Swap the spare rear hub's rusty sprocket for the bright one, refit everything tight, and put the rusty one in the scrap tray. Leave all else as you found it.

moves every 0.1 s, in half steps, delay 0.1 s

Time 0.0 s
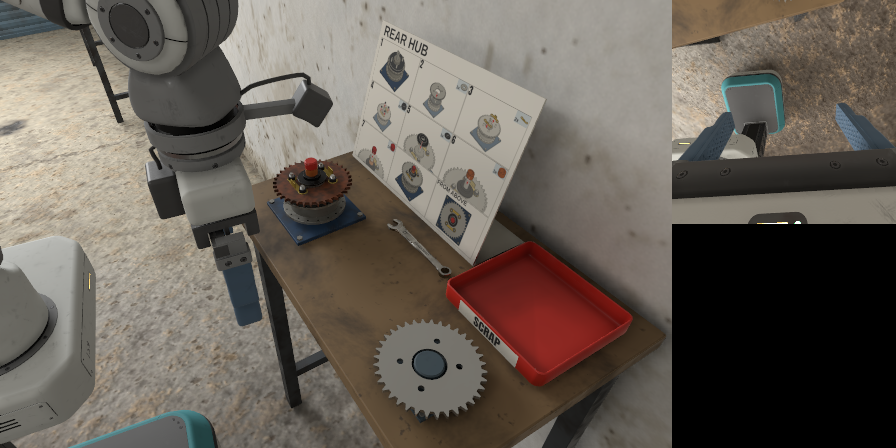C540 R473577329500600500536500407110e385500355

hold
B496500500
B486500500
B473500500
B463500500
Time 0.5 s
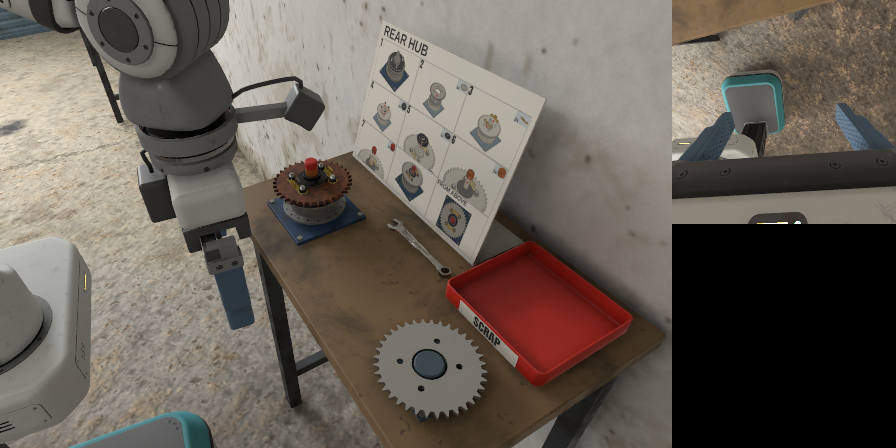C540 R468577327500600500536500407110e380500353

B458500500
B458500500
B464500500
B476500500
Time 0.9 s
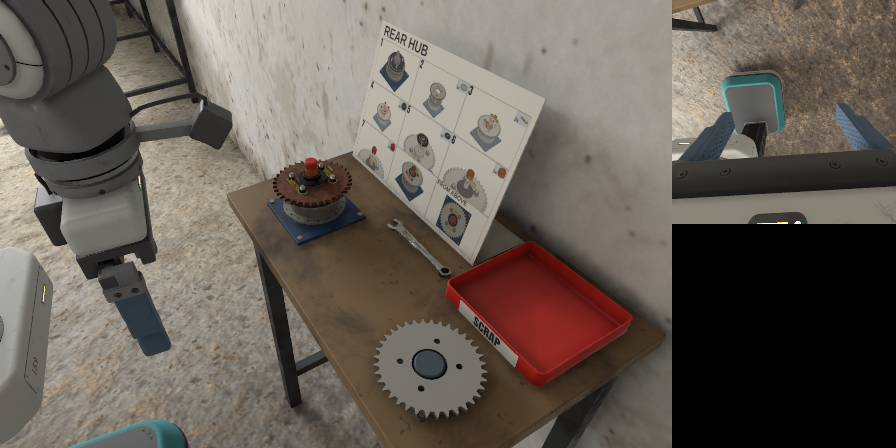C540 R453577321500600500536500407110e368500348

B489500500
hold
hold
hold
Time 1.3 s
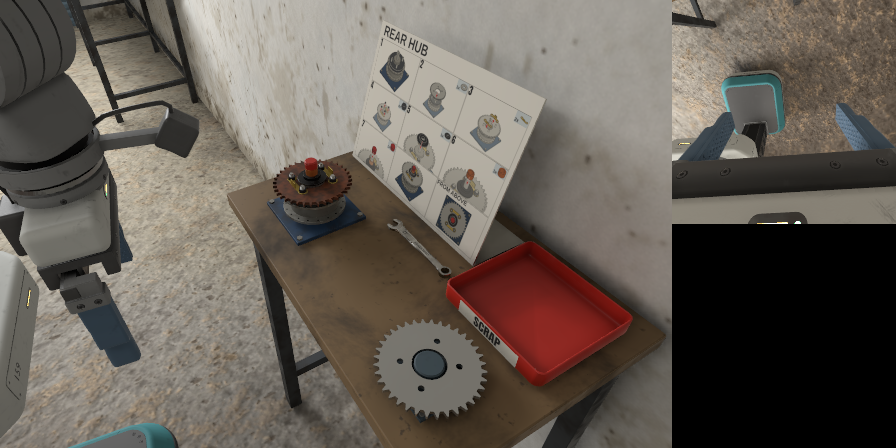C540 R450577320500600500536500407110e362500346

R505500524
R515502551500496500500
R524502579500490500500
R528504596500484500460
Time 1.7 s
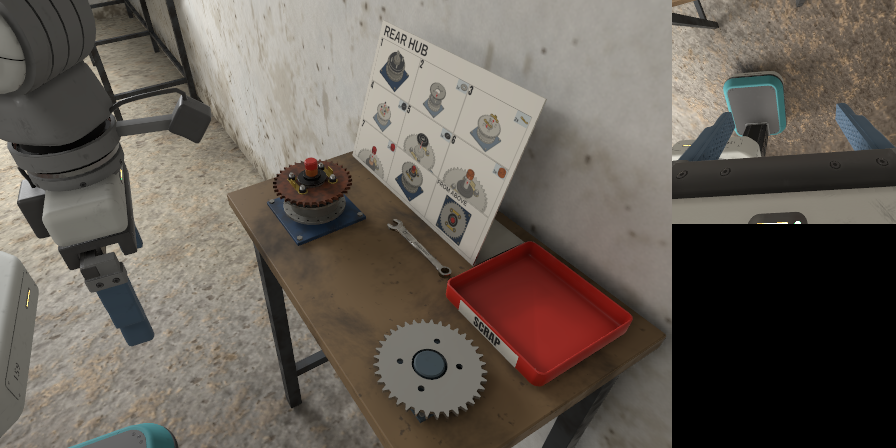C540 R452578329500600500539499408110e363500347

R530506607501476502460
R530510612501470502460
R532512613502462499460
R533514612502458499460
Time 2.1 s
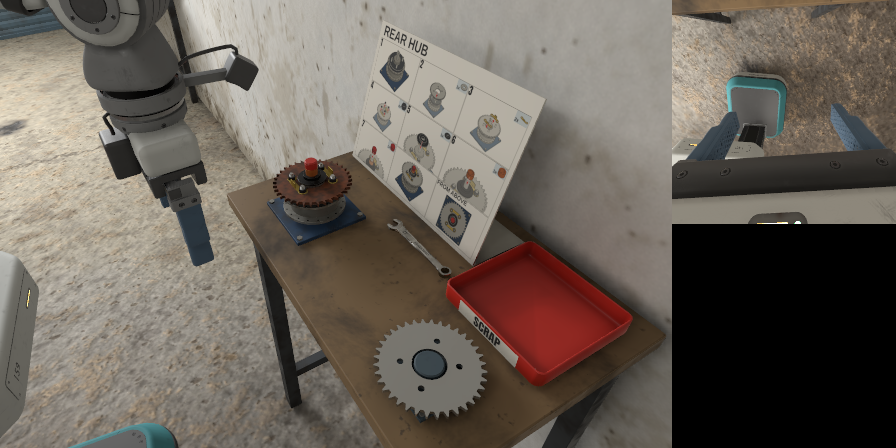C540 R458579349500600499554500416095e366501350

R533514612502452499460
R533516612500448500460
R532518611500446500464
R530520612503444500500
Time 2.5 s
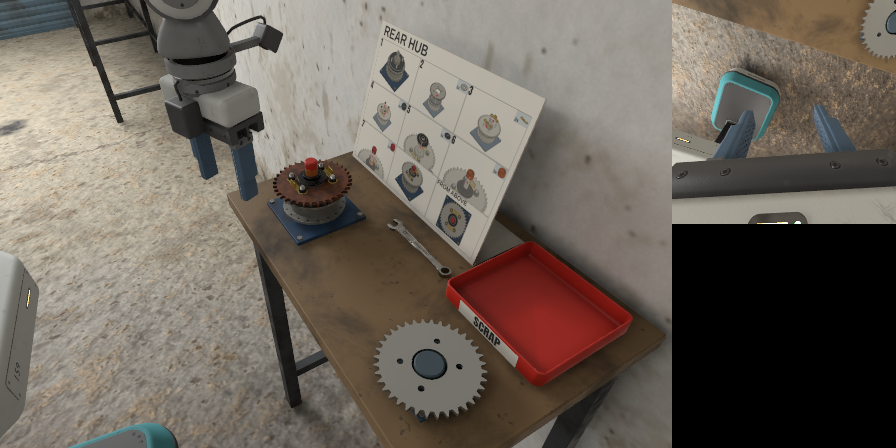C540 R465583376500600499583499444055e377504358

R532522611503440500500
R532524611502438499500
R532526611500438500500
R531528609500438500500
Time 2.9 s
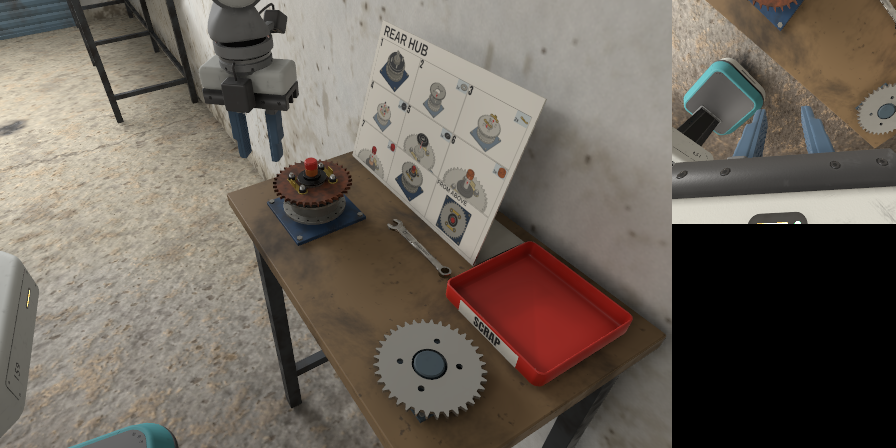C540 R471587396500600500598500479037e384508365

R532530608502438499500
R532532608503438500500
R531538606503442500500
R530544602502448499500
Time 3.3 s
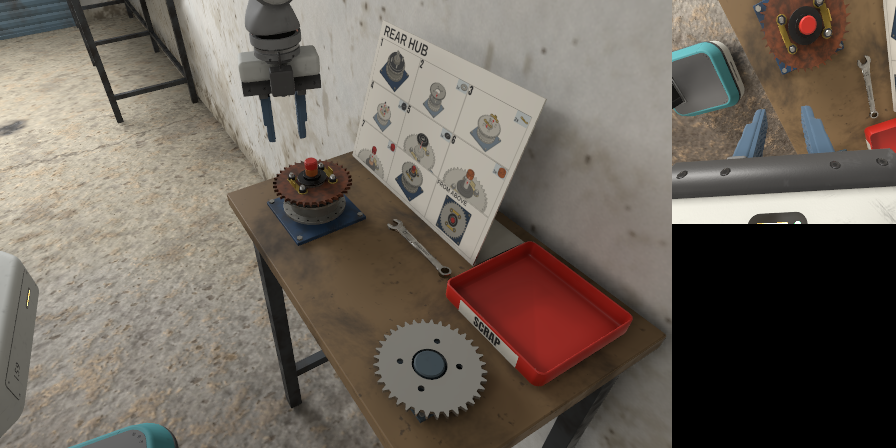C540 R478594422500600500596501528037e398519380

R524546587502460499500
R519544570502472499500
R513542545502484499500
R508536524
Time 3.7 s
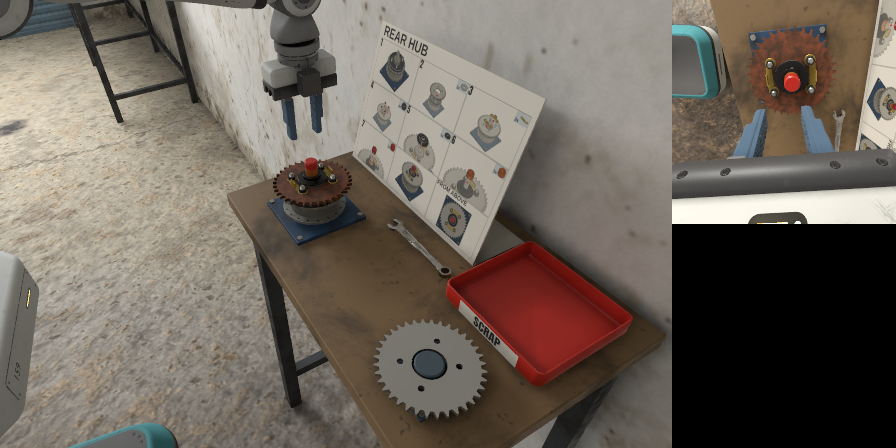C540 R482603436500600500587500549037e404527388

R502520509
R500506503
R500500500
hold
R500502500
R500518503500502500500
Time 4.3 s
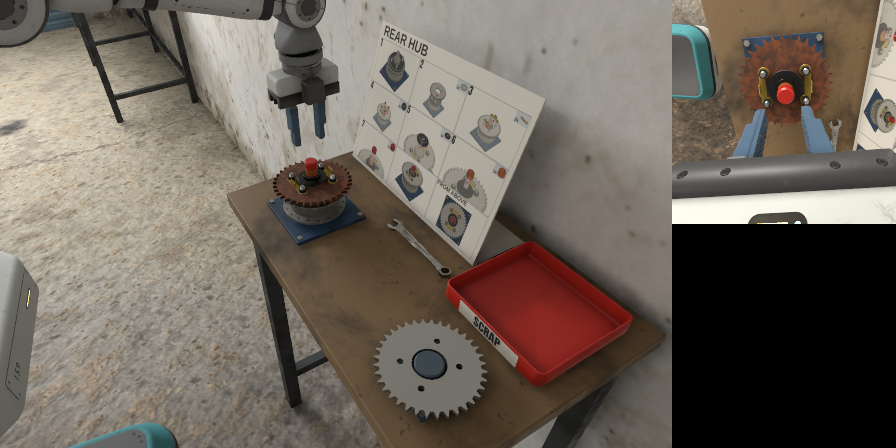C540 R483607438500600500587500550037e406530390

R501538504
R502554506498502501500
R501558504
R500550503
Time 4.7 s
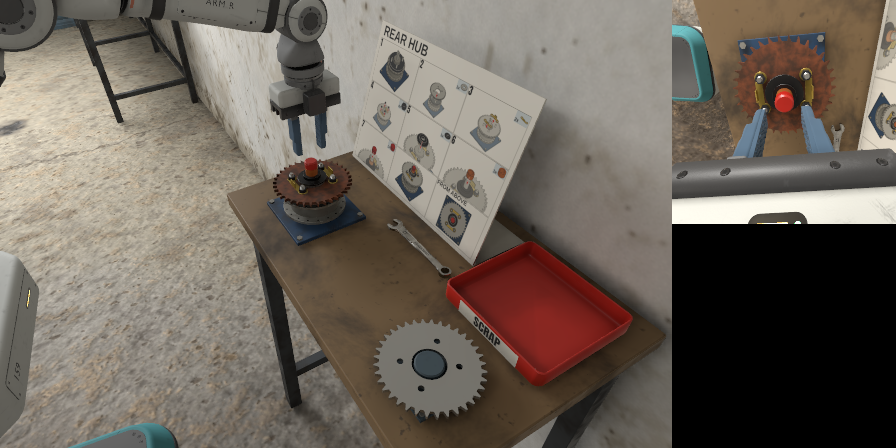C540 R483615439500600500587500548037e408533392

R500534500
R499516498
hold
R500500500
